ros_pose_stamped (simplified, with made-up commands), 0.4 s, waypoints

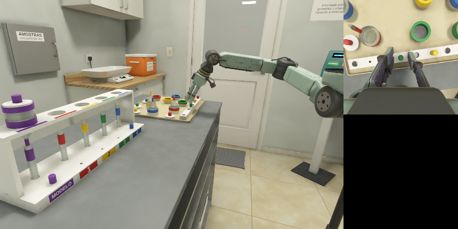R 853 -72 76, 42 7 -91, 16 -99 0, 36. Base. Camera 301 870 343, 56 -77 -32, -81 -59 2
pose: {position: {x: 0.8533, y: -0.0720, z: 0.0764}, orientation: {x: -0.973, y: -0.080, z: -0.216, w: 0.019}}
gripper: {position: 0.0357}
base: {forward: 0.0000, left: 0.0000, turn_left: 0.000}

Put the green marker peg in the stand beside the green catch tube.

pose: {position: {x: 0.8530, y: -0.0720, z: 0.0546}, orientation: {x: -0.973, y: -0.079, z: -0.216, w: 0.019}}
base: {forward: 0.0001, left: -0.0002, turn_left: 0.000}
